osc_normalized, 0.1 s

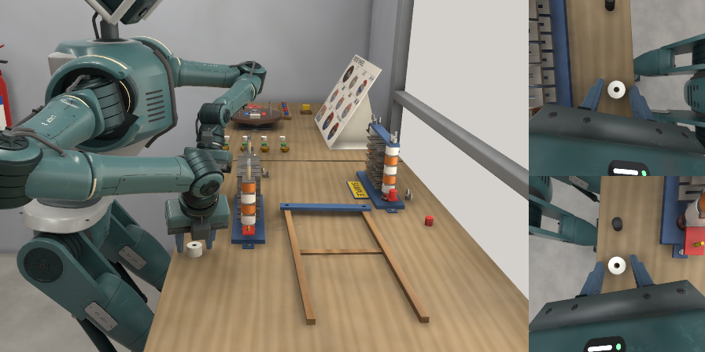R 228 -264 23, -13 48 -87, 97 26 0, 46. L 222 -36 23, -13 -48 -87, -97 26 0, 46. Base. Camera 338 -1173 490, 3 94 -34, 100 -2 1

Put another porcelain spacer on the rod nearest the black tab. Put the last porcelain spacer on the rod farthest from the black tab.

[0.000, 0.000, 0.000, 0.000, 0.000, 0.000, 0.17, 0.000, 0.000, 0.000, 0.000, 0.000, 0.000, 0.17, 0.000, 0.000, 0.000]
